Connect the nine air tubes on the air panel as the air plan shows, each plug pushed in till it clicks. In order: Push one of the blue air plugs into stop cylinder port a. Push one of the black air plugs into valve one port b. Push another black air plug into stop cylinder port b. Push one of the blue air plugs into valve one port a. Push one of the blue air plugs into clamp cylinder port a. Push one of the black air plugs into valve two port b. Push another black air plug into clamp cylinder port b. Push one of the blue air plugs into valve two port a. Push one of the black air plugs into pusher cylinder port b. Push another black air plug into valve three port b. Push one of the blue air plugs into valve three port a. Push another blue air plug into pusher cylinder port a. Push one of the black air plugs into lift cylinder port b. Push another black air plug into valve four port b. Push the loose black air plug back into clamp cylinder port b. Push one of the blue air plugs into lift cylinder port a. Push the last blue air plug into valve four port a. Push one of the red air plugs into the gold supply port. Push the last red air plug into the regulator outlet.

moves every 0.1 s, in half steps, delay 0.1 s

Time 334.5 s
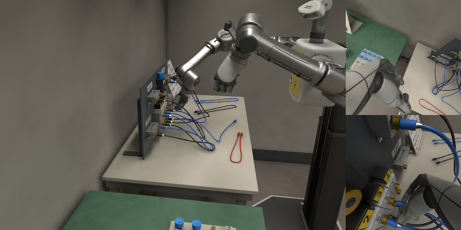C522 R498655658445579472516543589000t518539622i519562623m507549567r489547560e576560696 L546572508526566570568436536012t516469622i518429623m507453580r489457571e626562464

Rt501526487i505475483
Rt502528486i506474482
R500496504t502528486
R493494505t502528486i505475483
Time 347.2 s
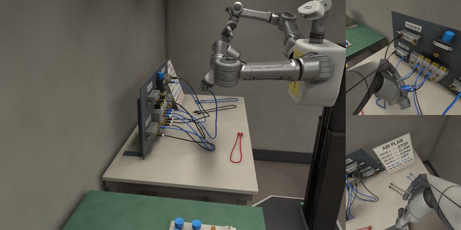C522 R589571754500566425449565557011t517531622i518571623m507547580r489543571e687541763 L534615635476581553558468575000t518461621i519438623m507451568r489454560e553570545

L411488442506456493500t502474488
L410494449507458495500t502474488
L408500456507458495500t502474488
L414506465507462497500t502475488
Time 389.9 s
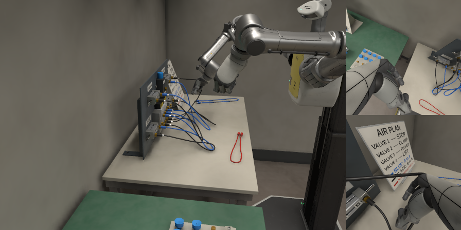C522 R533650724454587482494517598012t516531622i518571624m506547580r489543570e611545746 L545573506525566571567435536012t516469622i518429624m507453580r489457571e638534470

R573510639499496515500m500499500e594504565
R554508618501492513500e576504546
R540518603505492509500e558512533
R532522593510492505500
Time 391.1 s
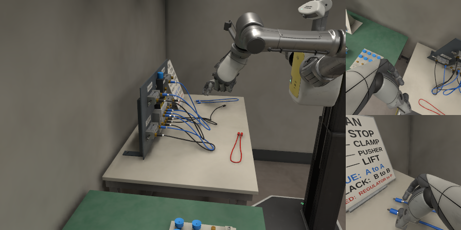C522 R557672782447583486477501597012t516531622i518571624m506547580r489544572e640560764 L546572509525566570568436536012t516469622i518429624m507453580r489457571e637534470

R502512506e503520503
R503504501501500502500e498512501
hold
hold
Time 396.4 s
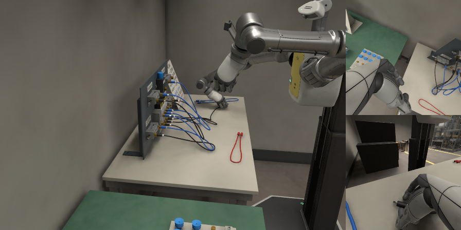C522 R591686762545583533558500419012t517531622i518571623m506547580r489544572e618601749 L546571508525566570568436536012t516469622i518429624m507453580r489457571e637535470

Rt500502501i500497501
Rt500503501i500496501
hold
Rt501504501i500496501
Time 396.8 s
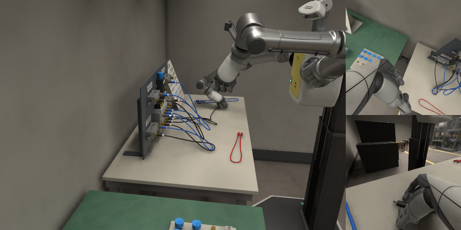C522 R591687762545583533558500419008t517533622i519567623m506547580r489544572e617601749 L546572508525566570568436536012t516469622i518429624m507453580r489457571e637535470

Ri500496501
Rt500504501i500496501
Rt500504500i500495500
Rt500499500i500499500
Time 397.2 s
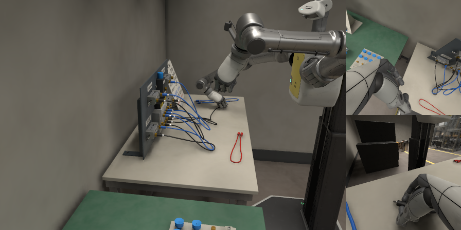C522 R591686762545583533558500419003t517537622i519564624m507547580r489544572e617601749 L546572508525566570568436536012t516469622i518429624m507453580r489457571e637535470

Rt500503499i500497498m500500499r500500499
Rt500506498i501493497m500500496r500500497
Rt500509497i501491496
Rt500508498m500500497r500500497
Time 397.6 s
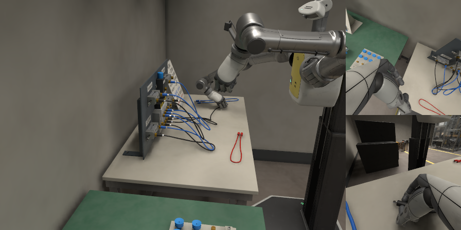C522 R591687762545583533558500419002t518537621i519562623m507547578r489544570e617601749 L546572508525566570568436536012t516469622i518429624m507453580r489457571e637535470

Rt500508498i501493497m500500497r500500497
Rt500508498m500500497r500500497
Rt500508498m500500497r500500497
Rt500508498m500500497r500501497
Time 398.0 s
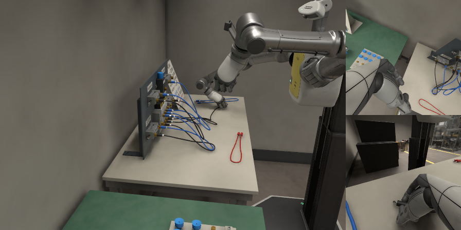C522 R591687762545583533558501419001t518537621i519562622m507547573r489544566e618601749 L546571508525566570568436536012t516469622i518429624m507453580r489457571e637535470

hold
R504502500t501515495i503487493m500500497r500501497
Rt502524490i504478487m500501498
R503496501t503527489i505476485m500501498r500501498
R502486499500498500500t503526489i504476484m500501498r500501498
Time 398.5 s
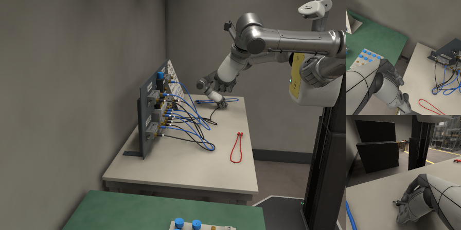C522 R591687762545583533558500419000t518539621i520561622m507548570r489545562e618601749 L546571508525566570568436536012t516469622i518429624m507453580r489457571e637535470

R501470497500494500500t502524490i503477486
R500456496501488502500t501518493i503482490m500501498r500501498
R502442493501480502500t501513495i502487493m500501497r500501498e505444518
R498426488501470504500t500511496i501489494m500500498
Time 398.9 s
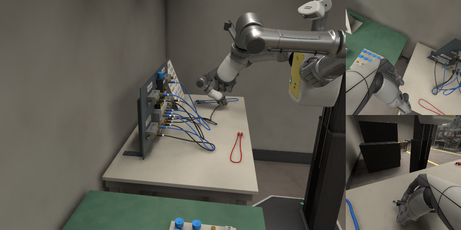C522 R591680762542583536564501423000t518539621i520562623m507549568r489546560e620592753 L546571509525567570568436536012t516469622i518429624m507453580r489457571e637534470

R493412481502460506500t501514495i502486493m500499500
R488402475502452506500t501517493i503484491r500500501
R483396468503446507500t502520492i504481489m500500501
R479398461504444509500t502522490i502478486
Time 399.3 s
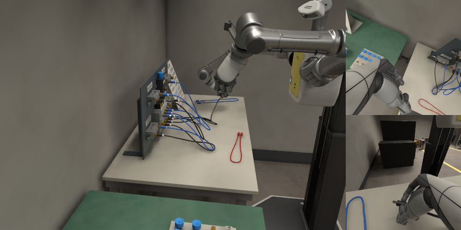C522 R588662758525584548584506446000t518539621i524561623m507548567r489547559e622575757 L546571508525566570568436536012t516469622i518429624m507453580r489457571e637534470

R473402457504444509500t503525488i500477485
R465406454501442508500t503526487i504476484e487422488
R459414449501444508500t503526487e480428482
R455418444499444509500t503526487e478428476
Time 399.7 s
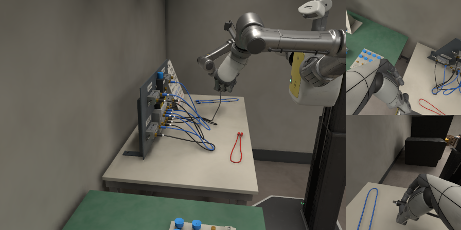C522 R580642749496584554598514486000t518539621i519561623m507549567r489547560e621559756 L546571508525567570568436536012t516469622i518429624m507453580r489457571e637534470

R452424441499444509500t503524489i505478486e477430473
R447430441497444510500t503525489i505477486
R443438441495444510500t503526488i505476484
R438444440495444508500t503526488
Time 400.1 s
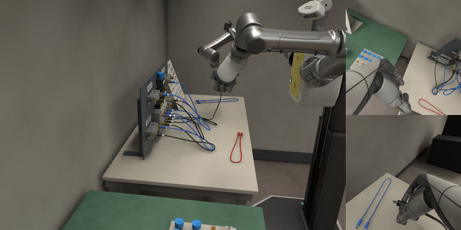C522 R568627736469583546594521526000t518539621i519561623m507549567r489547560e618547751 L546572508525566570568436536012t516469622i518429624m507453580r489457571e637534470

R432452440493442509500t502521491i504480488
R428458442493442509500t502516494i503485492m500501499r500501499
R422464442492442507500t501512496i502488494
R419472446490442508500t501515494i502485492r500500499
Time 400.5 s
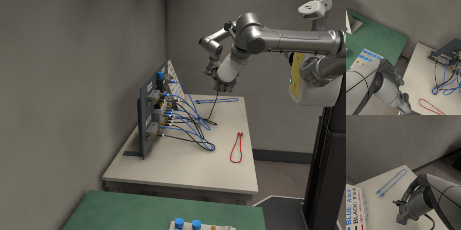C522 R552617723449582524575528560001t518539621i521562623m507549567r489547560e615542747 L546571508525566570568436536012t516469622i518429624m507453580r489457571e637534470

R412482450490442508500t502518492i502482490m500499501r500499500
R410490455490442506500t502521491i503480488
R409498464489446504500t503524489i504478486
R411504474489450504500t503526487i505476483r500500501
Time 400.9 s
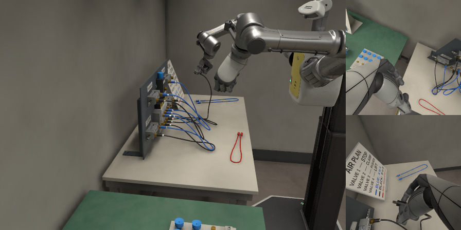C522 R533614711442581496543535583000t518539621i520562623m507549567r489547559e611542744 L546572508525566570568436536012t516469622i518429624m507453580r489457571e637534470

R421510483491460505500t503526487
R432516490491470505500t503527487i505475483
R445516497493480503500t503527487i505475484
R460514502496490501500t503527487
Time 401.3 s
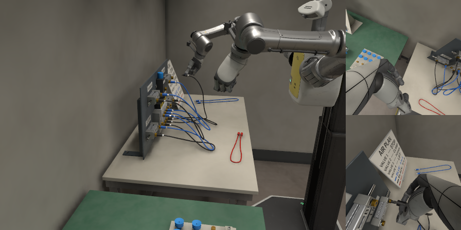C522 R516616706445580476520541589000t518539621i519561622m507549567r489547560e607547742 L546571508525567570568436536012t516469622i518429624m507453580r489457571e638534470

R472510504497496503500t503527487
R484508504499498503500t503527487
R493504503t503522491i504479488
Rt502517494i503484492m500501499r500501499
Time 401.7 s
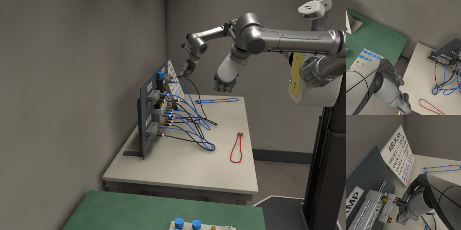C522 R511619706445579473516542589000t518539621i519561623m507549567r489547560e605549741 L546572508525566570568436536012t516469622i518429624m507453580r489457571e638534470

Rt501512496i502488495
Rt501512496r500500499
Rt501512495m500499500r500499500
hold
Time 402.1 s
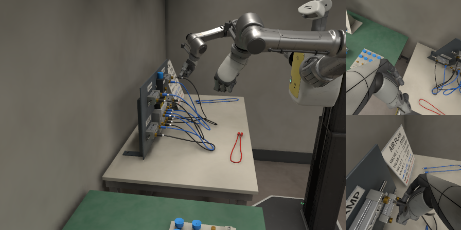C522 R510619706445579473516542589001t518539622i519562624m507550566r489547559e604549741 L546571508525566570568436536012t516469622i518429624m507453580r489457571e638534470

hold
hold
hold
hold
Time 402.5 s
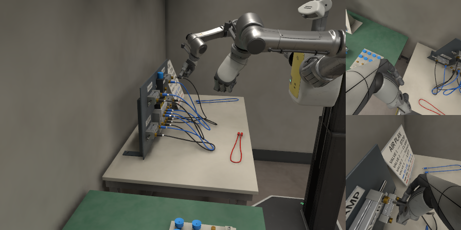C522 R510619706445579473516542589000t518539622i520562624m507549567r489547559e604549741 L546571508525566570568436536012t516469622i518429624m507453580r489457571e638534470

hold
hold
hold
R499500503
R493504505
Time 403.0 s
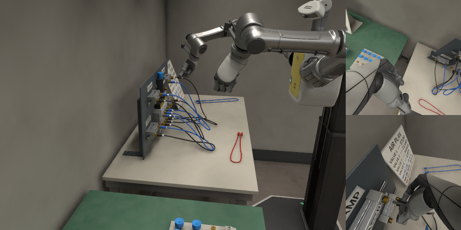C522 R510619706445579473516542589000t518539621i520562624m507549567r489547559e604549741 L546571508525566570568436536012t516469622i518429624m507453580r489457571e638534470

R489504504
R489504504
R489500504
R493498503
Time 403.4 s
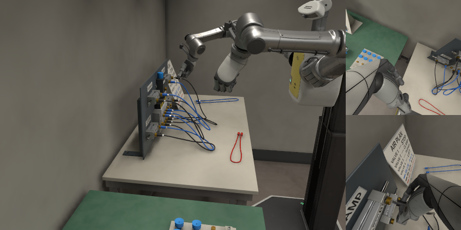C522 R507620706445579473516542589000t518539621i520562624m507549567r489547559e603551740 L546572508525566570568436536012t516469622i518429624m507453580r489457571e638534470

R494496502
R496496501
hold
Rt502515495i503484491m500500501r500500501
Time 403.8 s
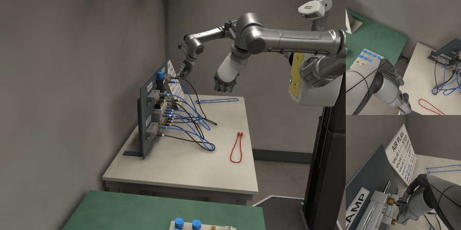C522 R506620707445579473516542589000t518539621i520562624m507549567r489547559e602551739 L546571508525566570568436536012t516469622i518429624m507453580r489457571e638534470

Rt502518493i503481489
Rt502520491i501479486
Rt503523489i497478485
Rt504526487i502476483
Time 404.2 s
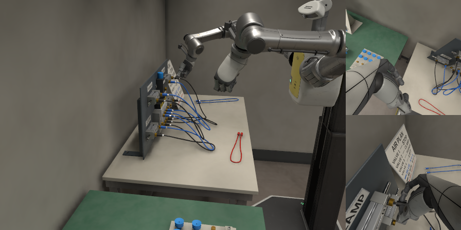C522 R506620707445579473516542589000t518539622i521561623m507549568r489547560e602551739 L546571508525566570568436536012t516469622i518429624m507453580r489457571e637534470

Rt504527486i504475483
Rt504526487i505476484
Rt503521491i503481489m500501499r500500499
Rt503519492i503483490
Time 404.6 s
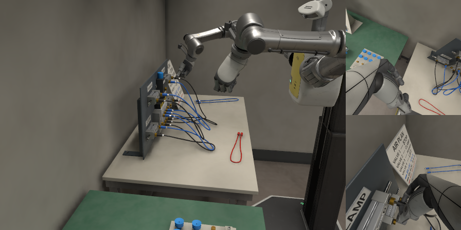C522 R506620706445579473516542589000t518539622i520561623m507549567r489547560e602551739 L546571508525566570568436536012t516469622i518429624m507453580r489457571e638534470

R503498501t504523490i504480488
R501496497t504525488i504478485m500499500
R499496498t504528486i505476483m500499501
R494496500t504527486i505476484
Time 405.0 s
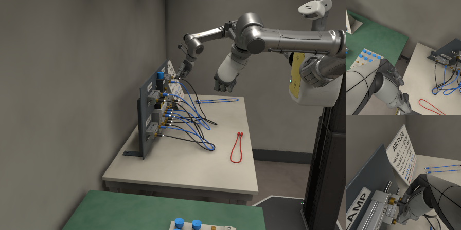C522 R506619706445579473516542589000t518539622i519561623m507549567r489547559e602551739 L546572508525566570568436536012t516469622i518429624m507453580r489457571e637534470

R490496502t504526487
R485494501t504528486i505475483r500500501
R484494502t504527486i505475483
R484494502t504527486
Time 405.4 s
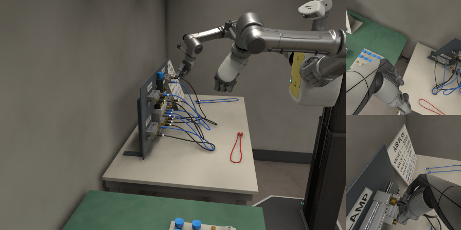C522 R504619706445579473517542589000t518539622i519561623m507549568r489547560e601551737 L547571508525567570568436536012t516469622i518429624m507453580r489457571e637534470

R486496503499498503500t504527486
Rt504527486
Rt504527486
Rt504527486
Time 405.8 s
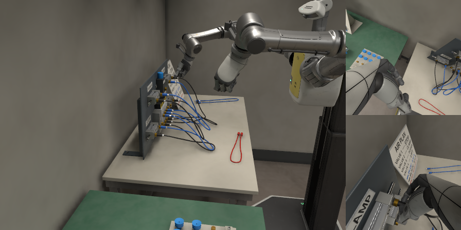C522 R503619707445579472516542589000t518539622i519561623m507549568r489547560e600551737 L547571508525566570568436536012t516469622i518429624m507453580r489457571e637534470

Rt504524489i505478486
R498496501t502510496i502490495
R504498500t500499500i500500501
Ri500501500
R504498500t500499500
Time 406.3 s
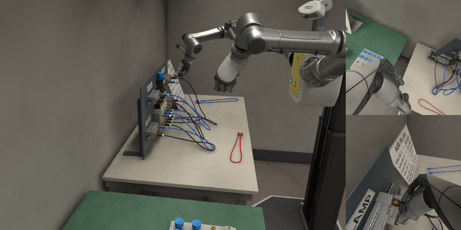C522 R503619707445579472515542589001t518538622i519562624m507549568r489547560e601551738 L546572508525566570568436536012t516469622i518429624m507453580r489457571e637534470

R507496502t500499500i500500499
R510492505t500498500i500502500
R520486512t499494500i499507500m500499502r500499502
R531482518t499494500i499508500m500499506r500499505
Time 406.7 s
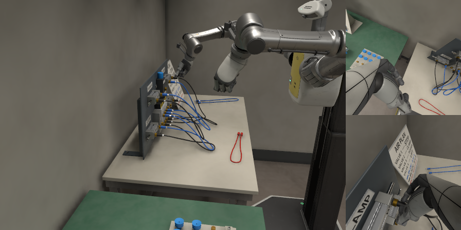C522 R505618707445579472515542589005t517535622i519565624m507548568r489546561e603550739 L546572508525566570568436536012t516469622i518429624m507453580r489457571e638534470

R543480528502498499500i499505500m500499506r500499506
R554480539504496499500m500500507r500499506
R563486553508494499500m500500506r500499505
R569494563511492500500m500500506r500498504
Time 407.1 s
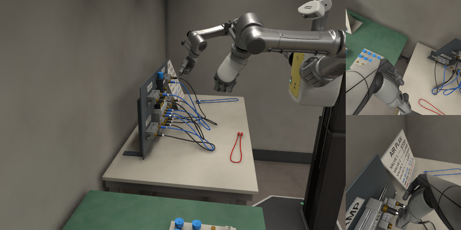C522 R513614714445579473514540590012t516531622i518571624m507547575r489545567e612547747 L546571508525566570568436536012t516469622i518429624m507453580r489457571e638534470

R570508571511490500500m500500502r500499503
R567518579511490500500m500500502r500499502e570496542
R563528581511490500500e568502538
R559536580511490500500e564506533
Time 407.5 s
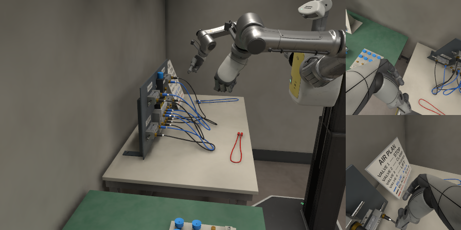C522 R527617729446581476507533594012t516531622i518571624m507547579r489543571e628546756 L546571508525566570568436536012t516469622i518429624m507453580r489457571e637534470

R554544580513490499500e558510529
R552548581513490501500e554512524
R550552579511492502500 L503498501
R547556578511492502500
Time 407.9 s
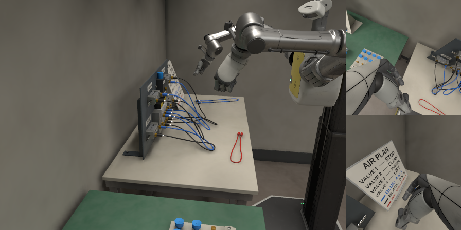C522 R538626746448583479499524597012t516531622i518571624m507547580r489543571e641548762 L546572508525566570568436536012t516469622i518429624m507453580r489457571e637535470

R544560575511490502500
R543564573512490504500
R542566570512490504500
R539570568512490504500
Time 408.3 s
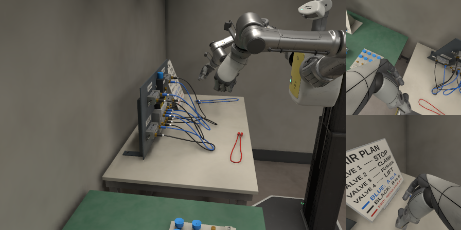C522 R547640761448583482492516598012t516531622i518571624m507547580r489543571e649552765 L546571509525566570568436536012t516469622i518429624m507453580r489457571e637535470

R536574565512492504500
R533578562512492504500
R527580554512492504500e488532502
R524582546512492504500
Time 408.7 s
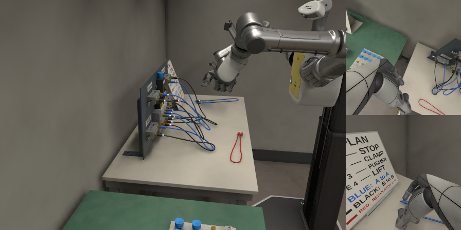C522 R554656775447584486485507599012t516531622i518571624m507547580r489543571e651558767 L546571509525567570568436536012t516469622i518429624m507453580r489457571e637535470

R517574534510494503500
R514562525506496504500
R508544514505498502500
R505528507
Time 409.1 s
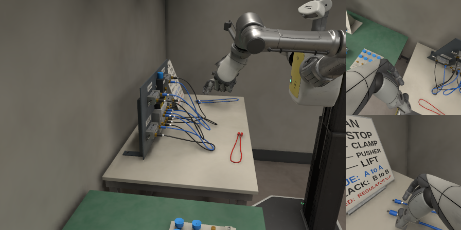C522 R558671782446583487480502598012t516531622i518571624m507547580r489543571e648566767 L546571509525567570568436536012t516469622i518429624m507453580r489457571e637534470

R503514503503500501500
hold
hold
hold
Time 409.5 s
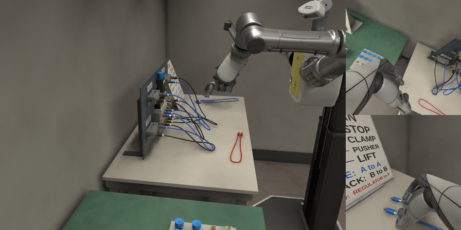C522 R558673783446583489479500598012t516531622i518571624m507547580r489543571e648568767 L546571509525567570568436536012t516469622i518429624m507453580r489457571e637534470

hold
hold
hold
R499498498
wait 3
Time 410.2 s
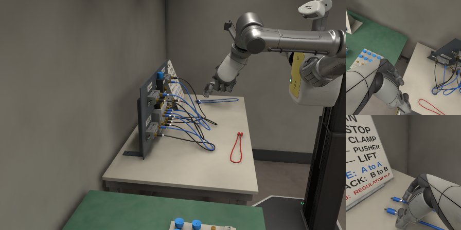C522 R557673782446583489480500598012t516531622i518571624m507547580r489543571e647568767 L546571509525567570568436536012t516469622i518429624m507453580r489457571e637534470

R493508498
R483518496
R474530493500502500500
R470536490
R476536492500502500500
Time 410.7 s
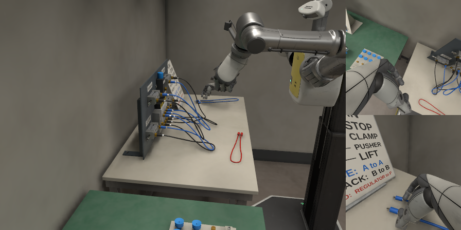C522 R552679781446583489480500598012t516531622i518571624m507547580r489543571e642573765 L546571509525567570568436536012t516469622i518429624m507453580r489457571e637535470

R483530496
R492524497
R498522494
R502514495
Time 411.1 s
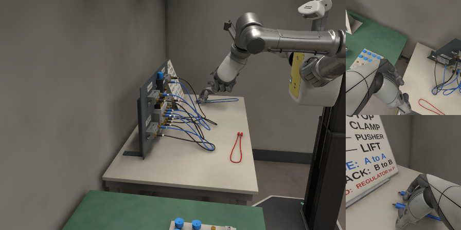C522 R550685780446583489481500598012t516531622i518571624m507547580r489543571e638578764 L546571509525567570568436536012t516469622i518429624m507453580r489457571e637534470

R502510493
R500506496
R500506500
hold
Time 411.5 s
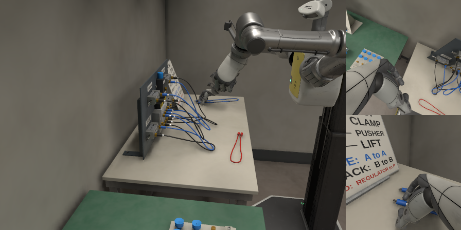C522 R549686779446583489481500598011t517531622i518570623m507547580r489543571e637579764 L546571508525567570568436536012t516469622i518429624m507453580r489457571e637534470

R503506501
Rt500500501i500499501
Rt500504501i500496501
hold
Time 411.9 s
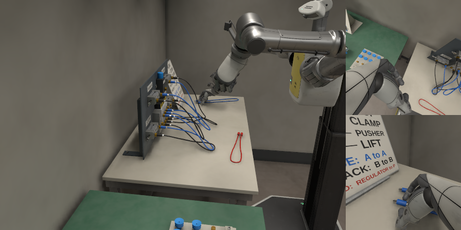C522 R549686779446583489481500598011t517531622i518569623m507547580r489543571e637579763 L546571508525566570568436536012t516469622i518429624m507453580r489457571e637535470

Ri500495500
Rt501504500i501495500
Rt501504500
Ri501496500
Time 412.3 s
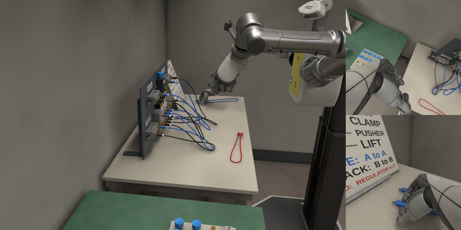C522 R549687779446583489481500598003t517536622i519564623m507547580r489543571e637580763 L546571508525566570568436536012t516469622i518429624m507453580r489457571e637535470

Rt499500500i500499500
Rt500503499i500496498m500500499r500500499
Rt501507498i501493496m500500496r500500497
Rt500509498i501492496
Rt500508498m500500497r500500497
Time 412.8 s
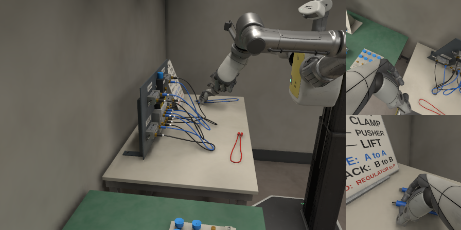C522 R549687779446583489481500598002t518537621i519562623m507547578r489543569e637580763 L546571508525566570568436536012t516469622i518429624m507453580r489457571e637535470

Rt500508498m500500497r500500497
Rt500508498m500500497r500500497
Rt500508498m500500497r500500497
Rt501511497i502490495m500500497r500501497
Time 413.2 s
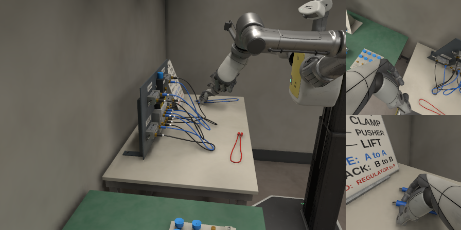C522 R549687779446583489481500598001t518537621i519562623m507547573r489543565e637580763 L546571508525566570568436536012t516469622i518429624m507453580r489457571e637535470

R503502503t502519493i504482490m500500497r500501497
R503498501t502526488i505476484m500500497
R504492500t502526488i505476484m500501497r500501498
R506482498t502524489i505477486r500501498e498484501
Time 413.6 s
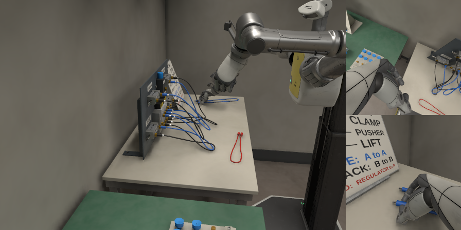C522 R550686779446583489481500598000t518539621i519561622m507547570r489545562e637579764 L546571509525567570568436536012t516469622i518429624m507453580r489457571e637535470

R510470494t501519493i503482490m500501498r500501498
R513460491t501513496i502487494m500501497r500501498
R517454489t501511497i502489495m500501498
R520452486t501511496r500501499
